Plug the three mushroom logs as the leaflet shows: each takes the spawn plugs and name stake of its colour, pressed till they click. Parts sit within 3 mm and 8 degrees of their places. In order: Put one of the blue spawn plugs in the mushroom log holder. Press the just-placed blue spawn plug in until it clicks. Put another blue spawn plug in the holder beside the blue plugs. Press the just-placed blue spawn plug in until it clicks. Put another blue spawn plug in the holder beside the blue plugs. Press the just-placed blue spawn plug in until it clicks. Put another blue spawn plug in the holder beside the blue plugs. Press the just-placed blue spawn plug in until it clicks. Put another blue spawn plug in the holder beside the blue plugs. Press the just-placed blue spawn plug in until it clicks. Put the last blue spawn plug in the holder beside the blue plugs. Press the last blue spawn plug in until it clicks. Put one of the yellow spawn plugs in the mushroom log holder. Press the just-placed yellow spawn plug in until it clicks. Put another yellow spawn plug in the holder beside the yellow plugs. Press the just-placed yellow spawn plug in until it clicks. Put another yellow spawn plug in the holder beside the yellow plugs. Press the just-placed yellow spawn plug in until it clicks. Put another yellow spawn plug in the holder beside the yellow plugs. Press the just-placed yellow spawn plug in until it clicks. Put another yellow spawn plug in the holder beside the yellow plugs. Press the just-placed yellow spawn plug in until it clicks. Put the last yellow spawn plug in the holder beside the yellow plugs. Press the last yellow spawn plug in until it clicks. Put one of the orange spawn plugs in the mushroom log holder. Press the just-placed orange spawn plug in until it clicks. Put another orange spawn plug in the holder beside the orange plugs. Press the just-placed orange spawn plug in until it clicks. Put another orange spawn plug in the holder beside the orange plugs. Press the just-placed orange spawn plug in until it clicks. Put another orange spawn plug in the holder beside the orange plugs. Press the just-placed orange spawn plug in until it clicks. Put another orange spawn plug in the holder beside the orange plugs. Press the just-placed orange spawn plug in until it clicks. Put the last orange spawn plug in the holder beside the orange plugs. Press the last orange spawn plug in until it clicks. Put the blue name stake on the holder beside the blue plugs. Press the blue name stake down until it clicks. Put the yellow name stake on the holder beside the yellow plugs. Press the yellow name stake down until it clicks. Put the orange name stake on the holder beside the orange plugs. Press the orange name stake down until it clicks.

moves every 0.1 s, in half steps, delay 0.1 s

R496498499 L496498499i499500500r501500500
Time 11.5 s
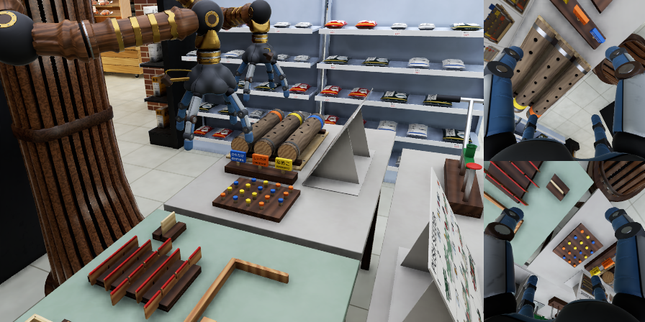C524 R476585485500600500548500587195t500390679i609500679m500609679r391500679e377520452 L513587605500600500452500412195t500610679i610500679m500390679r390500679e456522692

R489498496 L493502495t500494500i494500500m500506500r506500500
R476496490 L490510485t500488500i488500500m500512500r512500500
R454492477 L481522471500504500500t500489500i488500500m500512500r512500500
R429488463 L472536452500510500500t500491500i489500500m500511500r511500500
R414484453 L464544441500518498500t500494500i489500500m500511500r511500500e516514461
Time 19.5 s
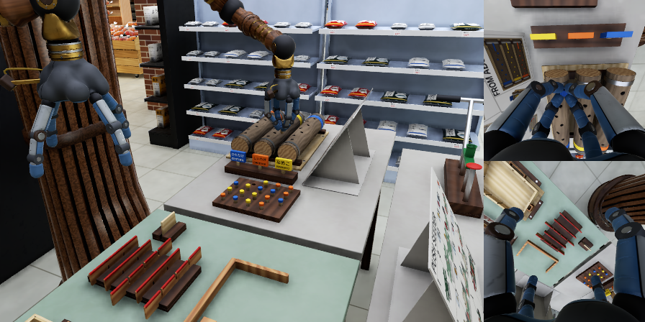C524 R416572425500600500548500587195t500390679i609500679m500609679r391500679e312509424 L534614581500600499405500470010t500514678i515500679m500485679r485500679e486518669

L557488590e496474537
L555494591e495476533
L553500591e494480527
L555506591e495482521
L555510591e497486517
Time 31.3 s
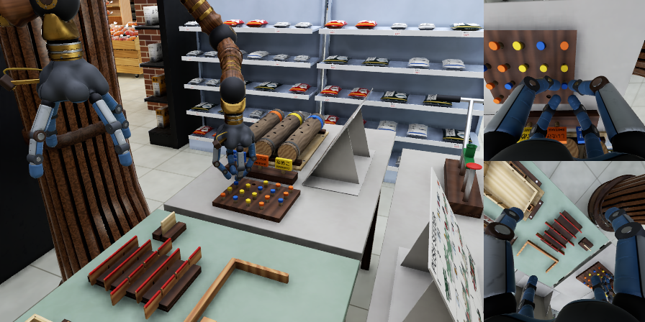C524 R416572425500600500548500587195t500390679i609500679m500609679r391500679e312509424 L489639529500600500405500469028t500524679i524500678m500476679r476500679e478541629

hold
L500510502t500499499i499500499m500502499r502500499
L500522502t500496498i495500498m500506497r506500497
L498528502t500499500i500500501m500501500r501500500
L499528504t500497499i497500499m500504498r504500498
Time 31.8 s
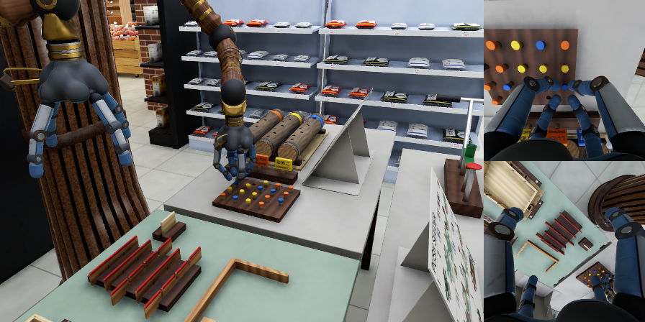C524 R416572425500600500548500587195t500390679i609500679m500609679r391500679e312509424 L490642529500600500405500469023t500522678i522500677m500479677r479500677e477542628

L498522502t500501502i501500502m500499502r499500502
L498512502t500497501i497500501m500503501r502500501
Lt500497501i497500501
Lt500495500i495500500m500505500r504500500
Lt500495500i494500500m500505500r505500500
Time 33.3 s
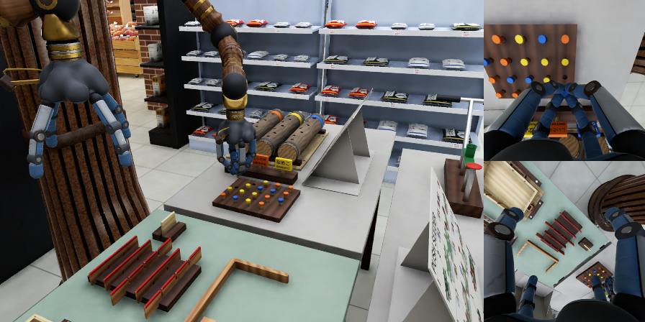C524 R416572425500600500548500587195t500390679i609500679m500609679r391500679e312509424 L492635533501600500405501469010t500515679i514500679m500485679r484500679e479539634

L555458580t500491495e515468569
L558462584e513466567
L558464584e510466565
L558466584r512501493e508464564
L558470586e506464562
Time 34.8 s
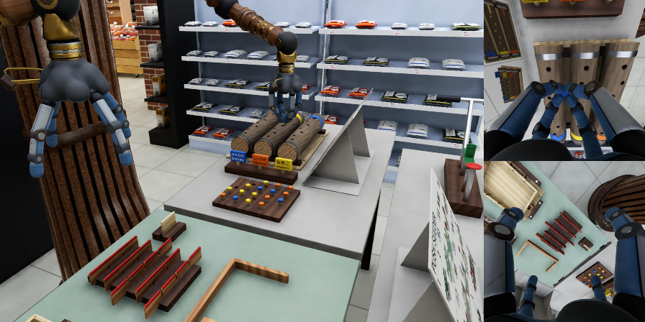C524 R416572425500600500548500588195t500390679i609500679m500609679r391500679e312509424 L539614601500600500405500469010t500514679i514500679m500485679r484500679e480512682

L558496588e501478518
L558496588e502480514
L560498588e506482509
L558504586e509488503
L555512580e510492496
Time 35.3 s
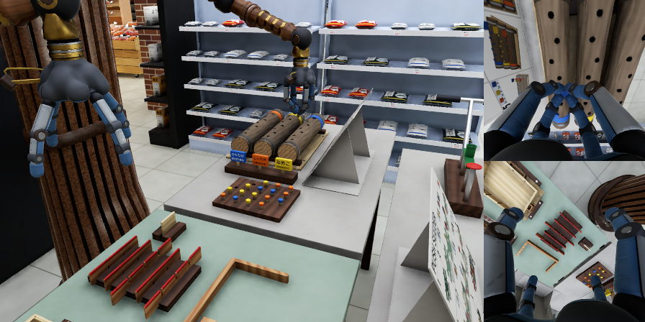C524 R416572425500600500548500587195t500390679i609500679m500609679r391500679e312509424 L557613628500600500405499469010t500514679i514500679m500485679r484500679e480506688

L547520569e512498488
L535528553
L519532533
L506526515
L501516504
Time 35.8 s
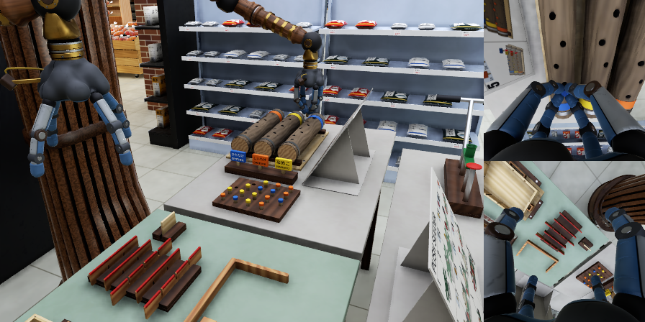C524 R417572425500600500548500587195t500390679i609500679m500609679r391500679e312509424 L567620642499600499405499469010t500514679i514500679m500485679r484500679e482507685

hold
hold
L498498500
hold
L498502500
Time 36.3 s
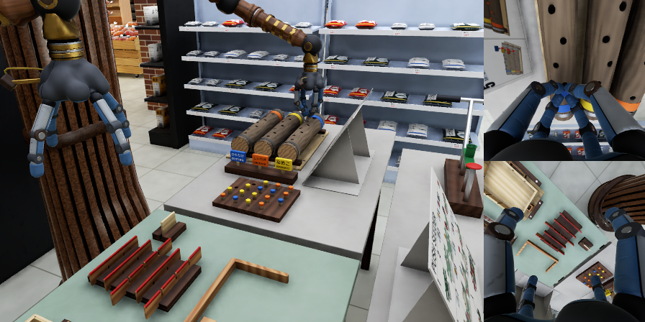C524 R416572425500600500548500587195t500390679i609500679m500609679r391500679e312509424 L568622643500600500405500469010t500514679i514500679m500485679r484500679e482508684

L498508498
L496516499
L496516499
L498514500
L498512500
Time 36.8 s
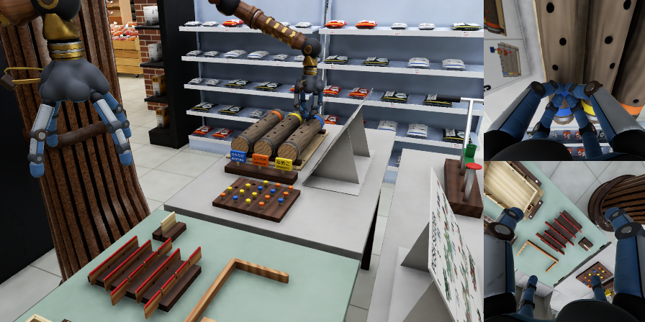C524 R417572425500600500548500587195t500390679i609500679m500609679r391500679e312509424 L567625643500600500405500469010t500514679i514500679m500485679r484500679e482510682

L498512500
hold
hold
hold
L498500500t500494497i493500497m499509496r508500496
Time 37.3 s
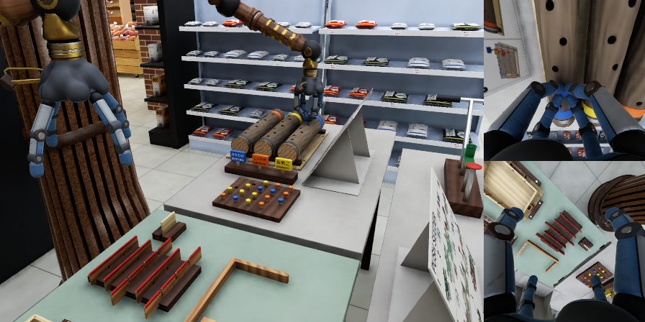C524 R416572425500600500548500588195t500390679i609500679m500609679r391500679e312509424 L568627643500600500405500469010t500514679i514500679m500485679r484500678e482511681

L498496500t500499499i498500499m500502499r502500499
L498492500t500501500i501500500m500499500r499500500
L498488500t500501500i501500500m500499500r499500500
L498482502t500502499i502500499m500498499r498500499e507488505
L498478502t500497499i497500499m500504498r503500499
L498480500t500492496i490500495m500511494r510500495
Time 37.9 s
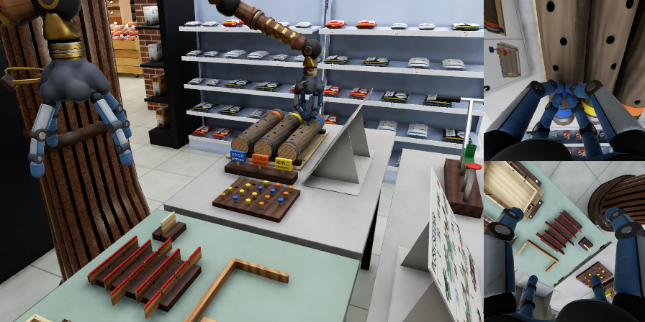C524 R417572425500600500548500588195t500390679i609500679m500609679r391500679e312509424 L568625643500600500405500469014t500517679i516500678m500483679r482500678e482509683

L496486501t500488494i484500491m500517491r516500492
Lt500498501i498500501m500502501r501500501
L498498500t500499502i499500502r500500503
L498502500t500498502m500501502r501500502
L498502500t500495500i495500500m500504500r504500500
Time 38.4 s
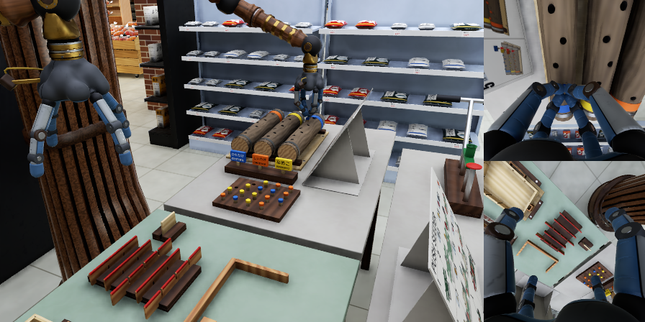C524 R417572425500600500548500587195t500390679i609500679m500609679r391500679e312509424 L568623643500600500405500469005t500512679i512500679m500487679r486500679e482508684

L498502498t500494499i494500499m500506499r506500499
L498502498m500506499r506500499
L498506500t500496498i495500498m500505498
L498512500t500493496i491500495m500508495r508500495
L498514500t500492496i490500495m500509495r508500495
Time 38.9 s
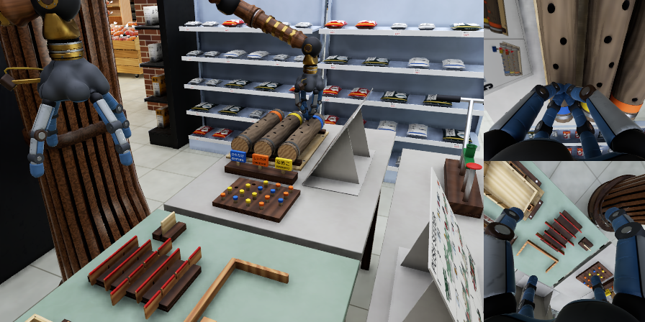C524 R416572425500600500548500587195t500390679i609500679m500609679r391500679e312509424 L568624643500600500405500469003t500511681i512500681m500488681r488500681e482509683

L498516502t500490495i487500493m500512494r510500494
L498522502m500512494r511500494
L498524500
L498520500i487501493
Li488501494
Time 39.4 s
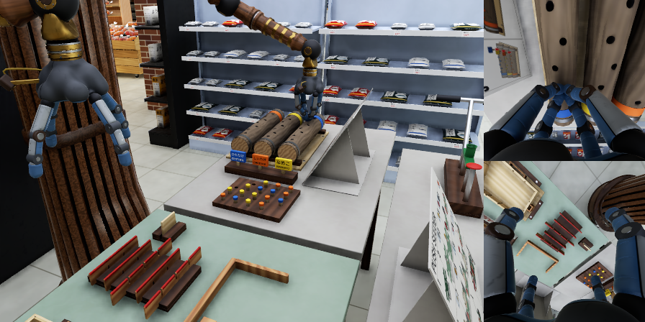C524 R416572425500600500548500588195t500390679i609500679m500609679r391500679e313509424 L568626643500600500405500469001t500510680i511499681m500489680r488500680e482510681

hold
hold
L498502502
L498492500t500491496m500511494r510501495
L495486497t500497497i494501495m500505496r505501496e503488506
L492480489t500508499i505501497m500495498r495501498
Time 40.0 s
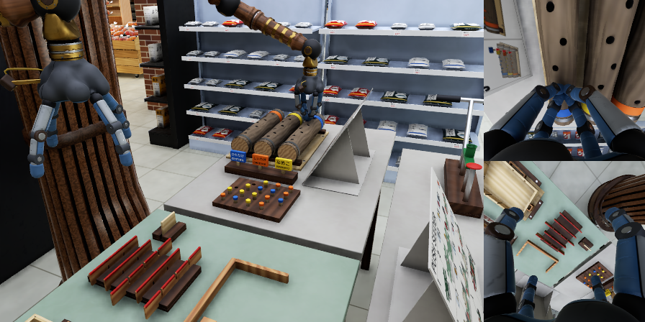C524 R417572425500600500548500587195t500390679i609500679m500609679r391500679e312509424 L567625642500600500405500469001t500510681i511499681m500489680r488500680e482509683

L481478467t500513499i512501498m500488499r488500499
L466482441t500515501i512500500m500488500
L457484420t500508500i510500501r491500501e505506491
L455486410t500503499e508506487
L455486406e511508480
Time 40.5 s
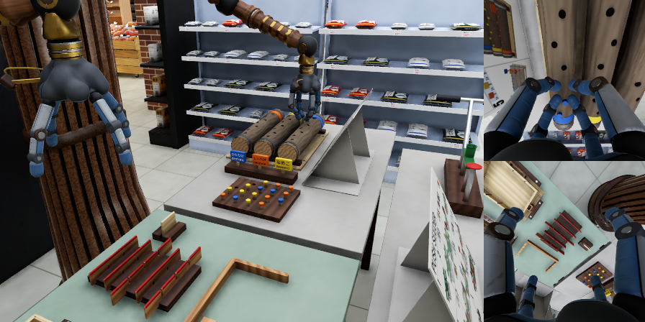C524 R416572425500600500548500587195t500390679i609500679m500609679r391500679e312509424 L561621628500600500405500469027t500524680i523500679m500477679r477500679e481509683

L453488406e510510476
L453488408e512512474
L451488407e515514467
L453488406e516516463
L453492406e518518459
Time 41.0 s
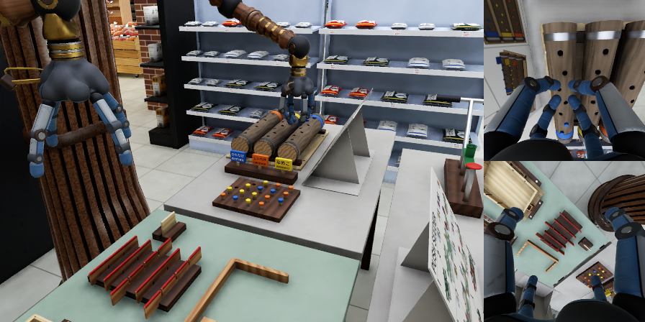C524 R416572425500600500548500587195t500390679i609500679m500609679r391500679e312509424 L547618599500600500405500469028t500524679i524500679m500476679r476500679e485513676

L453498406e517520453
L453502406e516522447
L453510408e515524443
L453516408e515526439
L453520408e512528435
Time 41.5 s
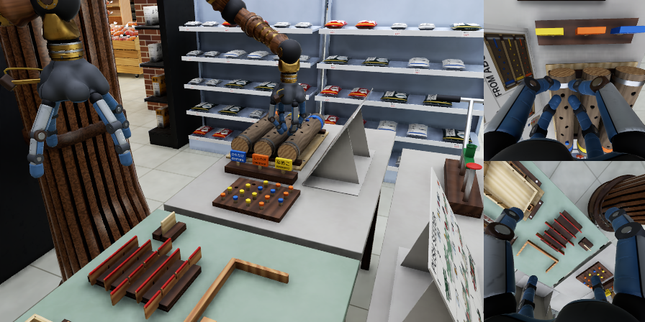C524 R416572425500600500548500588195t500390679i609500679m500609679r391500679e312509424 L535620573500600500405500469028t500524679i524500679m500476679r476500679e489519662

L453518410e511526431
L453518408e509526430
L455518408e507524426
L453520408e504524424
L453520410e502520423
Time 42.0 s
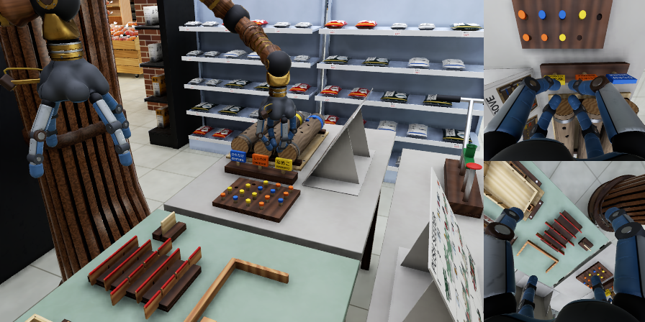C524 R416572425500600500548500588195t500390679i609500679m500609679r391500679e312509424 L523625548500600501405500469028t500524679i524500679m500476679r476500679e491526643

L453522410e499520419
L456522414e497518419
L457528420e494518422
L464528427e492514426
L471532446e491512441
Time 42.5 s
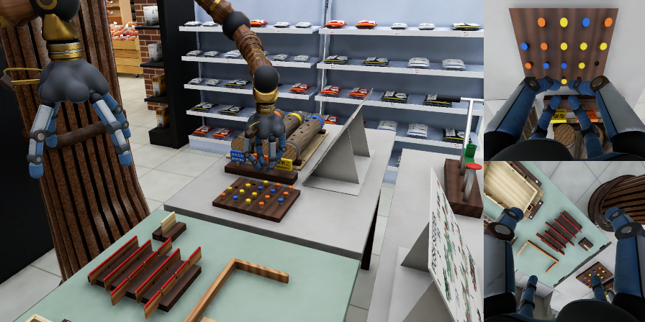C524 R416572425500600500548500588195t500390679i609500679m500609679r391500679e312509424 L512632524500600501405500469028t500524679i524500679m500476679r476500679e491530621

L481532467e489510457
L492526485
L498518498
hold
L499502504
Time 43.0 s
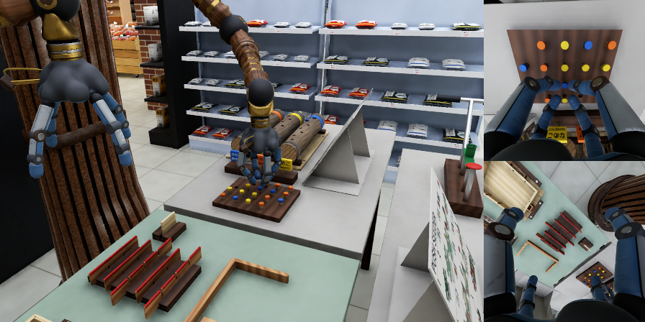C524 R416572425500600500548500588195t500390679i609500679m500609679r391500679e312509424 L510639519500600501405500469028t500524679i524500679m500476679r476500679e489532615

hold
hold
L500510502t500498500i499500500m500501500r502500500
L501522504t500497499i495500498m500505498r505500498
L499528504t500499500i499500500m500501500r501500500
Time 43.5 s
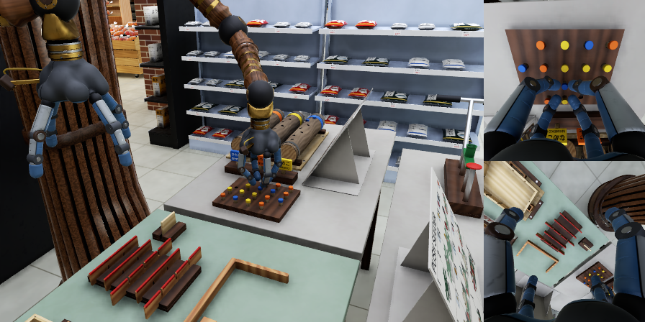C524 R416572425500600500548500587195t500390679i609500679m500609679r391500679e312509424 L510641519500600500405500469027t500523679i524500679m500477679r476500679e488533615

L499526504t500498499i496500498m500505498r504500498
L498520502t500499501i499500501m500501501r500500501
L498512502t500496501i496500501m500504501r503500501
Li497500501m500504501r503500501
Lt500495500i495500500m500506500r505500500
